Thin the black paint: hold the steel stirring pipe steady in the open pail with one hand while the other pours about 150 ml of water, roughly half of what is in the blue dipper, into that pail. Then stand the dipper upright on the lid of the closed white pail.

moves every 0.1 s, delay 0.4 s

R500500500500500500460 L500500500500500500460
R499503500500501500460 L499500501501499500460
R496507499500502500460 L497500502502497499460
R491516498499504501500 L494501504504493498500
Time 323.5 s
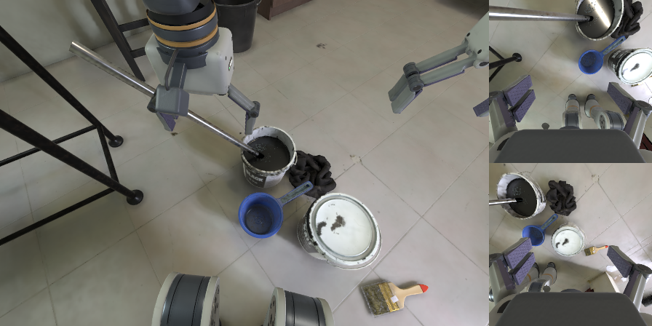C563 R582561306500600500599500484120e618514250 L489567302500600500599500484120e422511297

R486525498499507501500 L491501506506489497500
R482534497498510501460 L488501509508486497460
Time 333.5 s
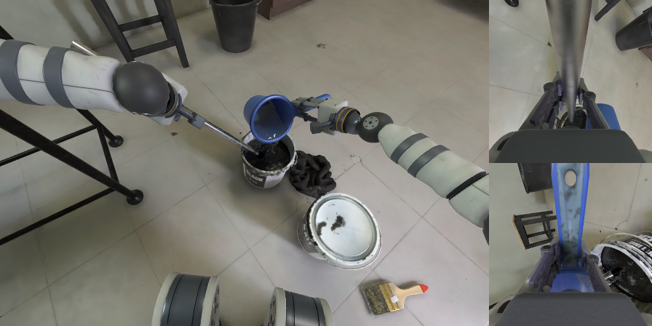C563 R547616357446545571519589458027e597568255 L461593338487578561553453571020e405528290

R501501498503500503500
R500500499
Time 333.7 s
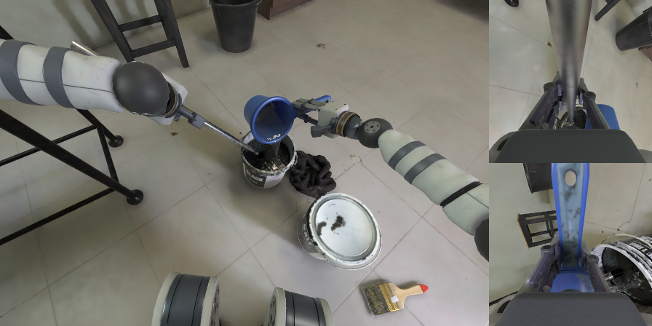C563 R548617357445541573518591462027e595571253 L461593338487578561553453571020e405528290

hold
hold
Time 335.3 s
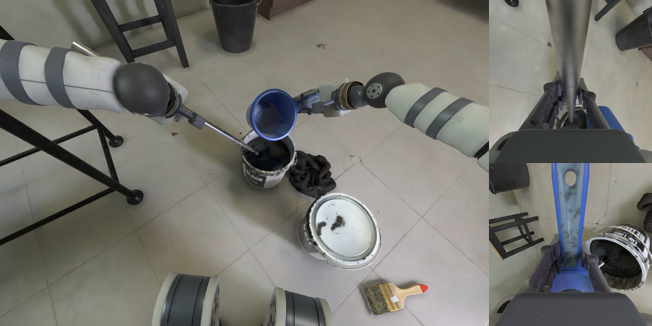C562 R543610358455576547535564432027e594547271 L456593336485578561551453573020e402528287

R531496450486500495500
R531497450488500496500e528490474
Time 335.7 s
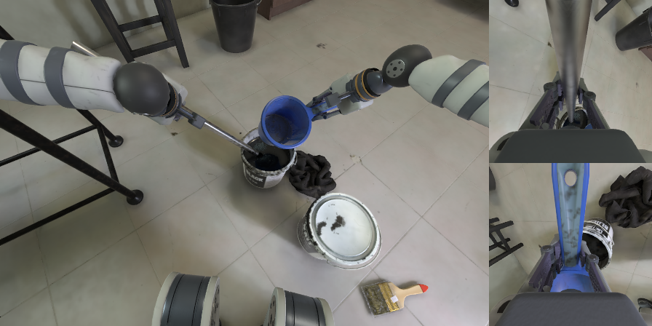C563 R559608342466589530539542418027e604540265 L461593338487578561553453571020e405528290

R531499449490499497500
R532499448490500497500
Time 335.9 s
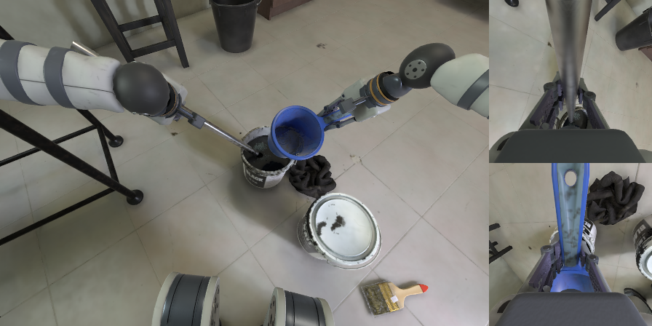C563 R565607333470593523540534415027e610537260 L461593338487578561553453571020e405529290

R531499448490500497500
R530500450490500498500
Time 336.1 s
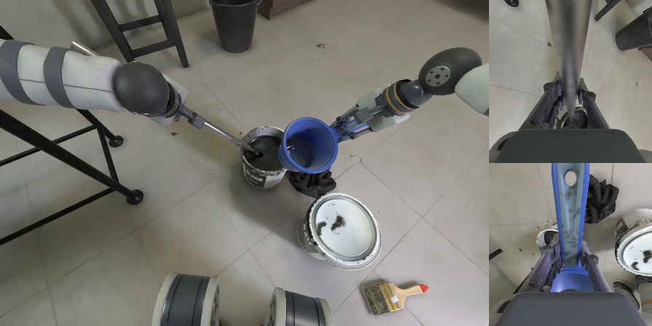C563 R571607323473595516541526413027e615535254 L461593338487578561553453571020e405528290

R529501452491499498500
R526504457492499498500
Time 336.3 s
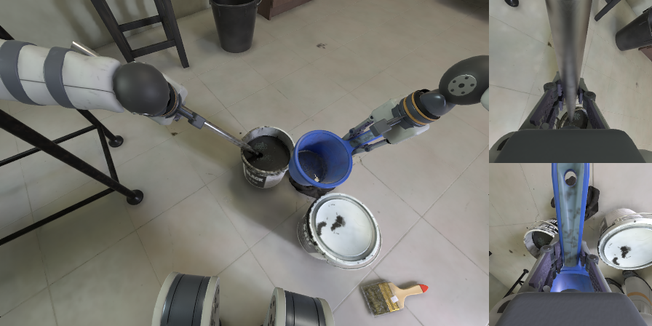C563 R578607312476597510542520411027e619534247 L461593338487578561553453571020e405528290

R522506462493500498500
R518510468494500499500
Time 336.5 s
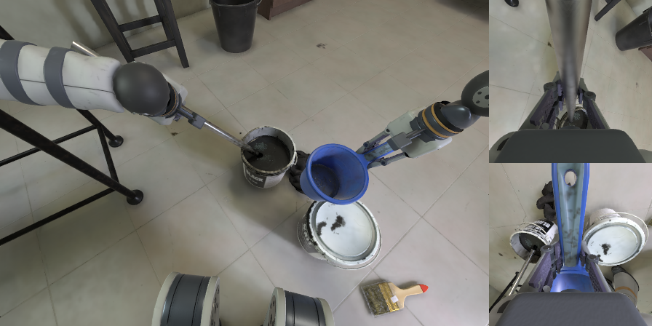C563 R584606303478598504542513410027e623532241 L461593338487578561553453571020e405528290

R515513474495500499500
R510517483
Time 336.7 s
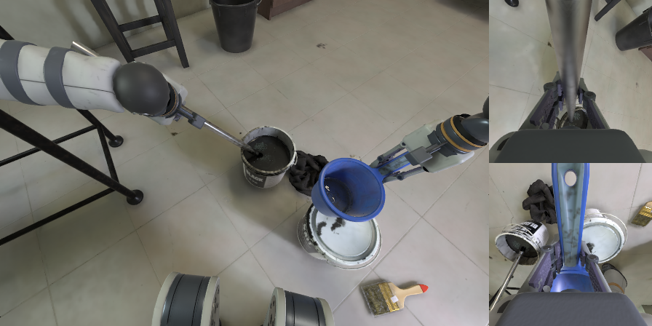C563 R590607294481598499543508410027e625531235 L461593338487578561553453571020e405528290

R505518491498500500500
R501515496
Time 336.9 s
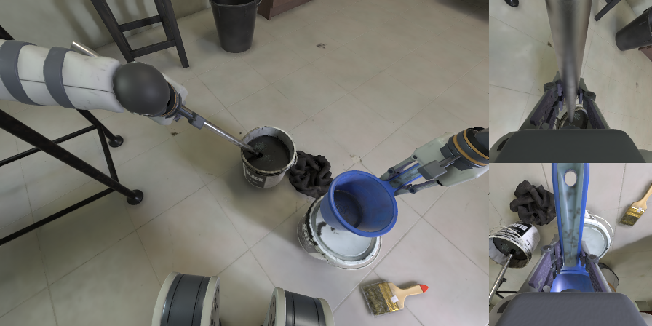C563 R593609287482598495543504410027e626531230 L461593338487578561553453571020e405528290

R500509499
R500504500
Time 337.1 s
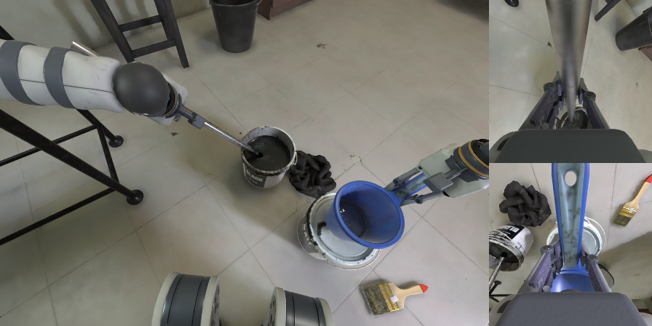C563 R596612283483598493543501410027e627531228 L461593338487578561553453571020e405528290

hold
hold
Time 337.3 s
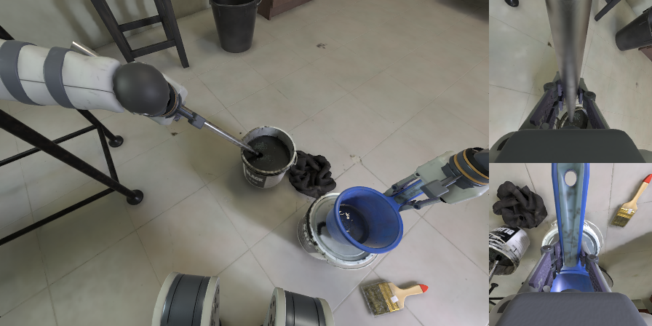C563 R596616282483598492543500410027e626532229 L461593338487578561553453571020e405528290

hold
hold
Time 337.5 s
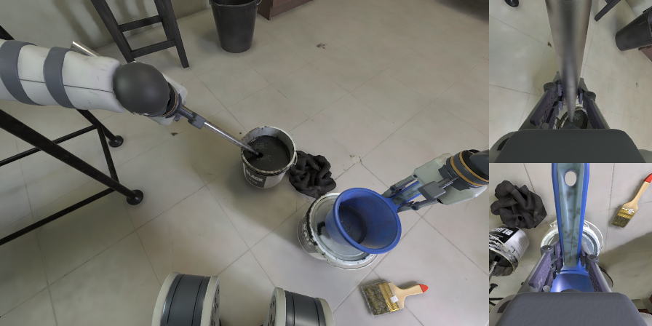C563 R596616283482598492543500410027e626532229 L461593338487578561553453571020e405528290

hold
hold
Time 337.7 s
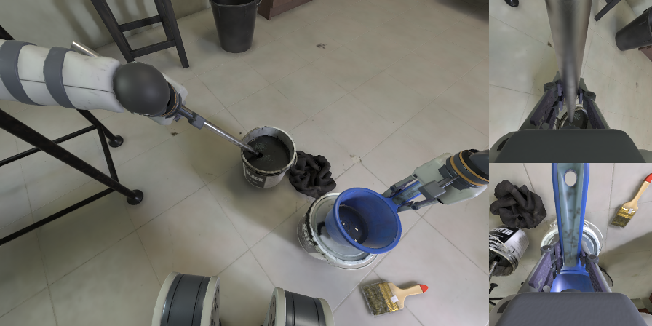C563 R596616283482598492543500410027e626532229 L461593338487578561553453571020e405528290

hold
hold
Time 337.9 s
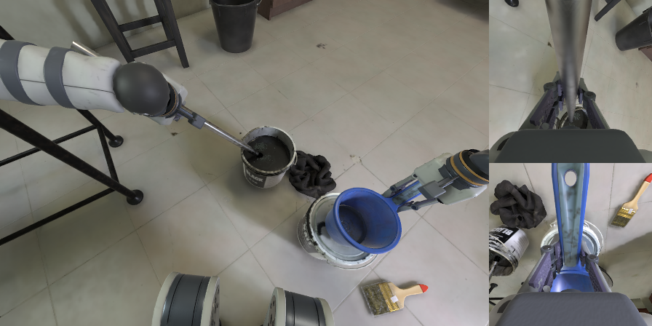C563 R596616283482598492543500410027e626532229 L461593338487578561553453571020e405528290

hold
hold
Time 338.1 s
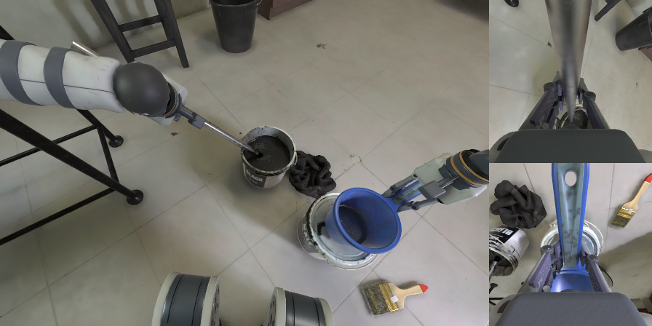C563 R596616283482598492543500410027e626532229 L461593338487578561553453571020e405528290

hold
R499499500
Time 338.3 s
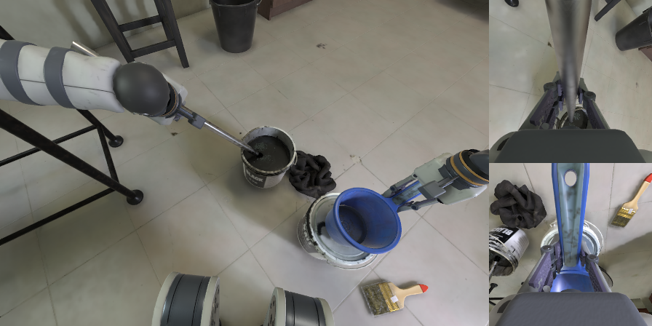C563 R596616283482598492543500410027e626532229 L461593338487578561553453571020e405528290

R499495500500500499500
R497486503
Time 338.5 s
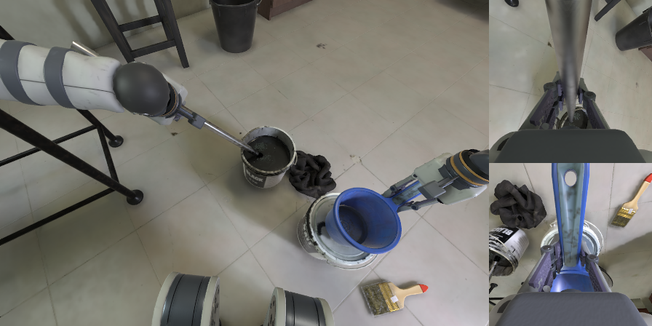C563 R596616283482598492543500410027e626532229 L461593338487578561553453571020e405528290

R494479509501499501500
R488478519503499502500e498500508
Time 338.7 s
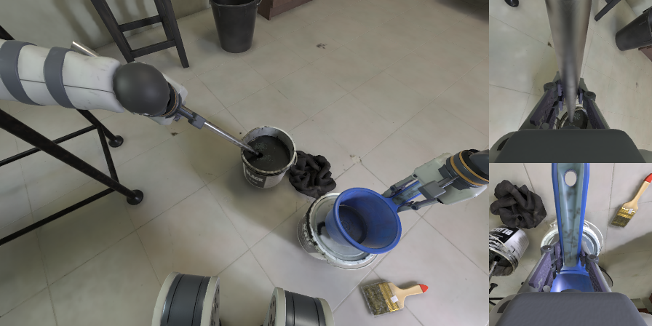C563 R596616283483598492543500410027e626532229 L461593338487578561553453571020e405528290

R481483527505500503500
R475489536507500503500
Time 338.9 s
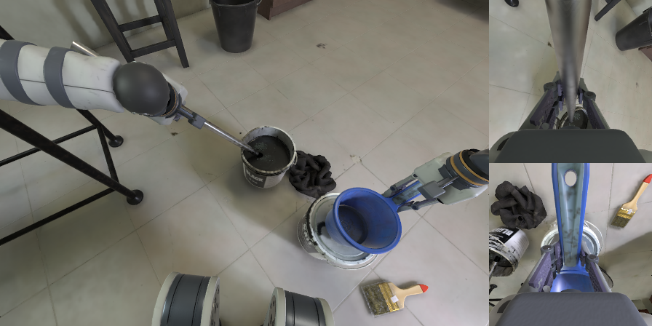C563 R596614283484598492543500410027e626531229 L461593338487578561553453571020e405528290

R473493541508500504500
R471496544508500505500
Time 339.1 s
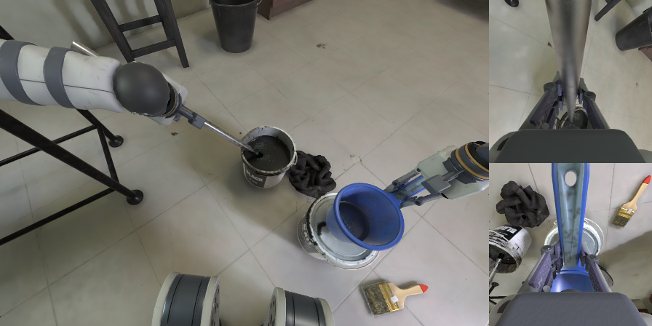C563 R594610286483598494544502410027e626531230 L461593338487578561553453571020e405528290

R470498545509500505500
R469499547509500505500
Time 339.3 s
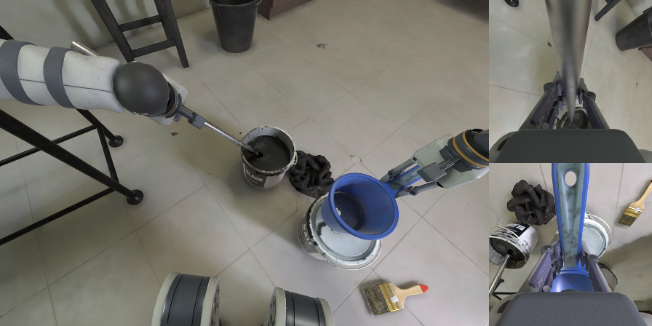C563 R589607293482598498543507410027e625531234 L461593338487578561553453571020e405528290

R469500546509500505500
R470500545509500505500e481510528
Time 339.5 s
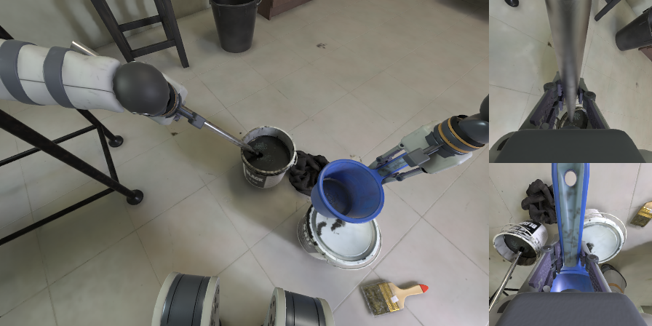C563 R584607302479598504543513411027e623532240 L461593338487578561553453571020e405528290

R469500546510500505500e480512526
R470501546511500506500e479512524
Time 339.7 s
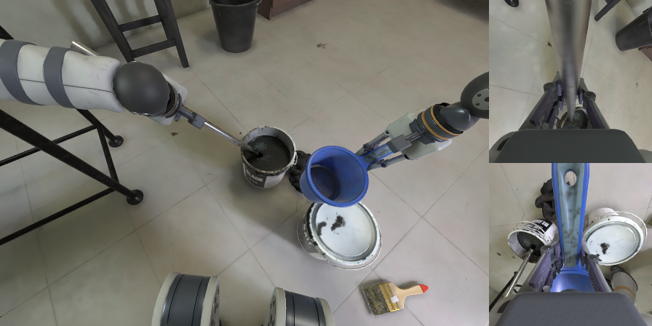C563 R577607311476597510543519412027e619533247 L461593338487578561553453571020e405528290

R469502546512500506500e478512522
R470502546513500507500
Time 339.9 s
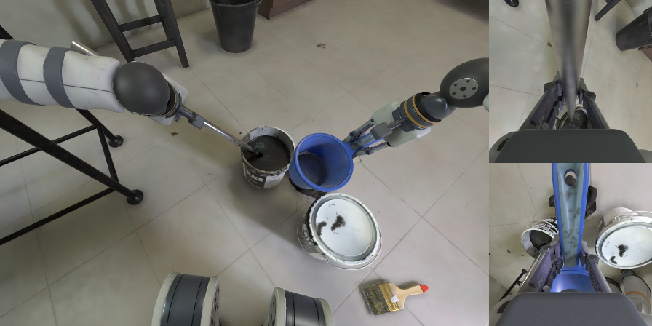C563 R571607320473595515542525413027e616535253 L461593338487578561553453571020e405528290

R470503544515500508500
R472504541517500509500
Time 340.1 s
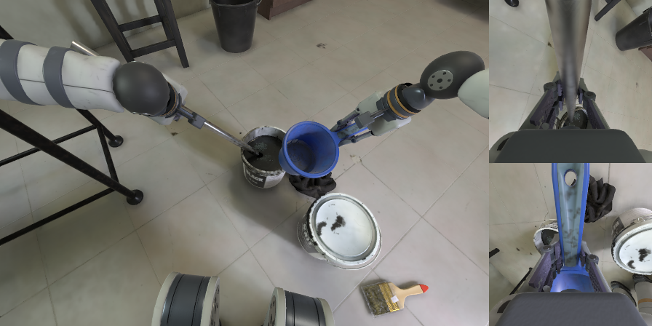C563 R565607329470593521541533415027e611537258 L461593338487578561553453571020e405528290

R476507534518500509500
R483508524518500509500
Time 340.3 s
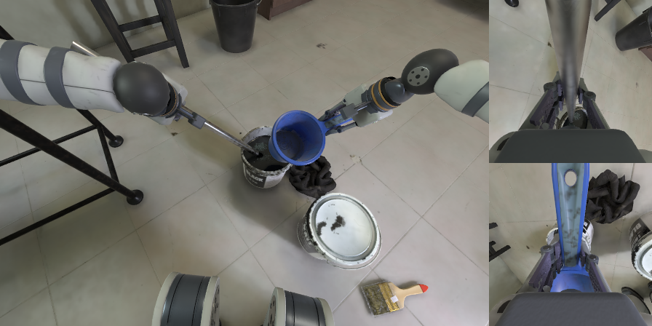C562 R554607340466590528542541419027e604539266 L456593336485578561551453573020e402528287

R489509514518500509500
R494509506518500509500
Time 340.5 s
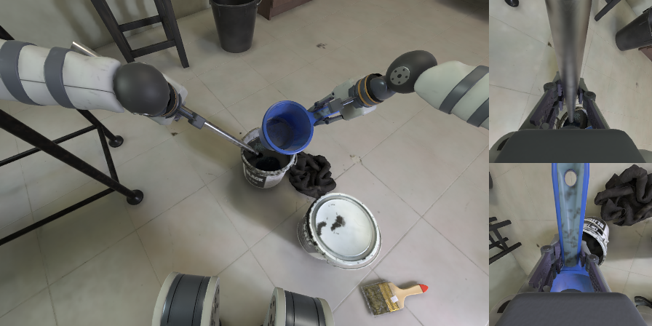C562 R548608348461584538539552424027e600542268 L456593336485578561551453573020e402528287

R497509502517499509500
R499509499514499507500
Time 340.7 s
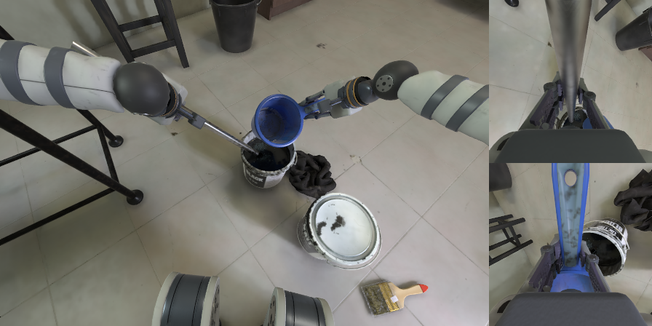C563 R549611353457576549533563430027e600547266 L461594338487578561553453571020e405528290

R500508499512500506500
R500505499509500505500
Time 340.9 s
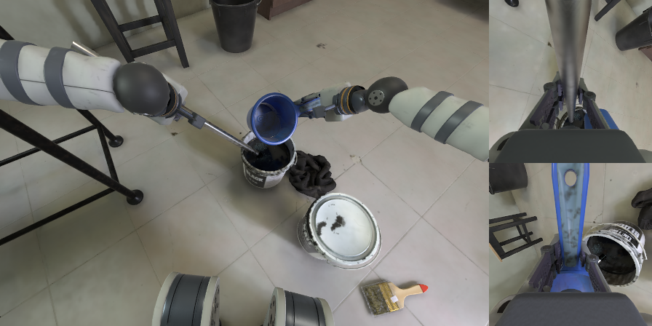C563 R548613354453567558529573439027e601551263 L461594338487578561553453571020e405528290

R500504498508500504500
R500503498507501504500
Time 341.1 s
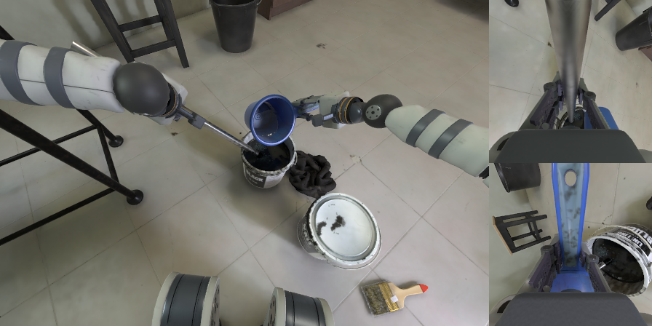C562 R542614355447558562528581448027e599555263 L456593336485578561551453573020e402528287

R501503497506501504500
R501503497506500504500
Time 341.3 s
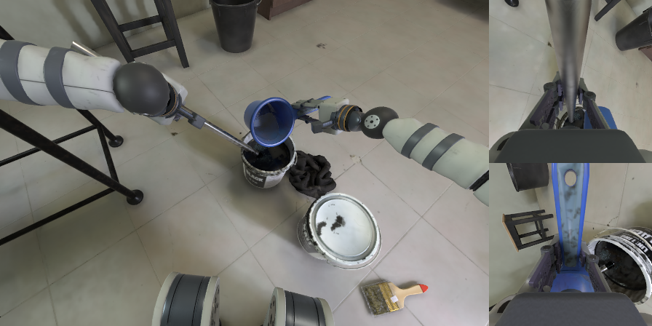C562 R542615355446552566525585453027e598560260 L456593336485578561551453573020e402528287

R501503497506500504500
R501503497506500504500
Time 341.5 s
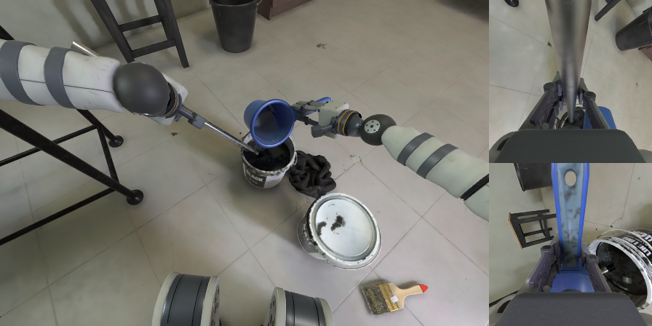C563 R547617354447548570521588457027e600565255 L461594338487578561553453571020e405528290

R501503497505500503500
R502502497504500502500
